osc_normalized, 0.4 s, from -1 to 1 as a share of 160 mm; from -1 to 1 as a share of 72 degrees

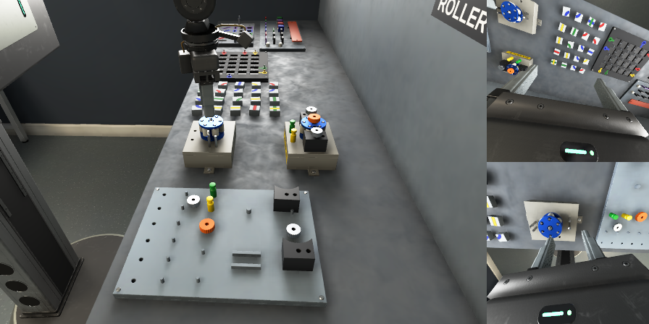R 513 -48 139, 0 0 -100, 19 -98 0, 53. L 590 231 332, 0 0 -100, 0 100 0, 110. Base. Camera 573 -646 449, 2 79 -62, 100 -3 -2

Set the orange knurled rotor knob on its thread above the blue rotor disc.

[0.000, -0.551, -0.022, 0.003, -0.001, 0.321, 0.31, 0.000, 0.000, 0.000, 0.000, 0.000, 0.000, -1.00, 0.000, 0.000, 0.000]
